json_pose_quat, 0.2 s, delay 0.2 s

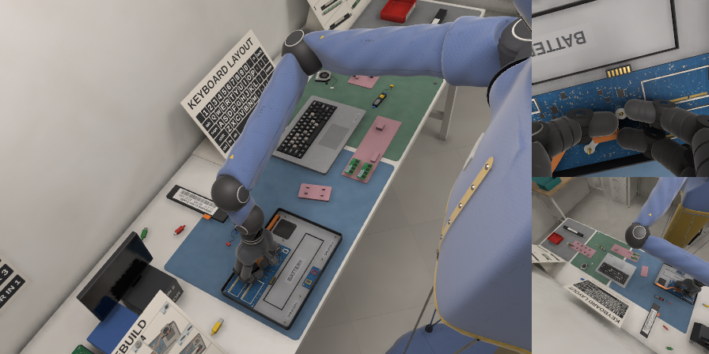R 629 26 23, 6 0 -100, 48 88 3, 1, tips 0 -14 159, 15 13 161, -15 7 159. Base. Camera 207 581 1239, 33 -55 -77, -92 -35 -14
{"arm": {"position": [0.629, 0.026, 0.023], "rotation": [0.027, 0.246, 0.969, 0.007], "gripper": 0.001, "thumb": [0.000, -0.014, 0.159], "index": [0.015, 0.013, 0.161], "middle": [-0.015, 0.007, 0.159]}, "base": [0.000, 0.000, 0.000]}

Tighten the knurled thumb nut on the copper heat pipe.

{"arm": {"position": [0.626, 0.023, 0.022], "rotation": [0.028, 0.571, 0.821, -0.004], "gripper": 0.000, "thumb": [0.000, -0.011, 0.158], "index": [0.015, 0.008, 0.158]}}
